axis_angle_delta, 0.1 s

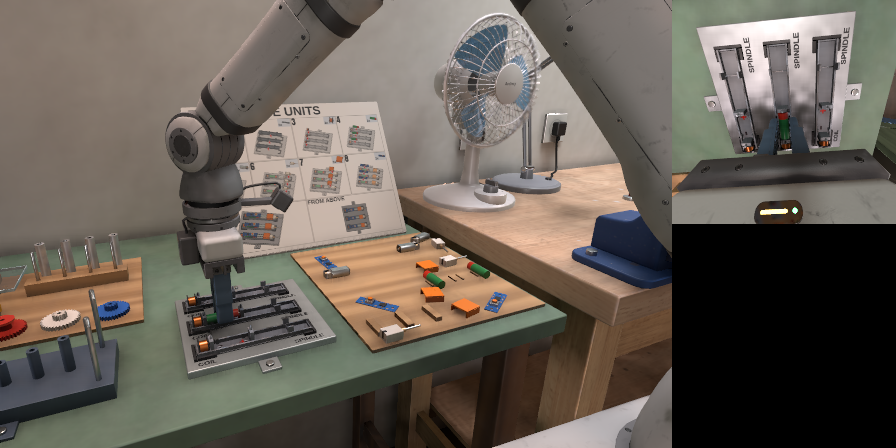R 443 386 871, 0 0 -100, -100 -7 0, 15. Camera -95 420 1172, 89 -32 -33, -34 -94 0

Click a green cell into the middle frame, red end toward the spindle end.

position: 0.0 0.0 0.0; gripper: 2.5
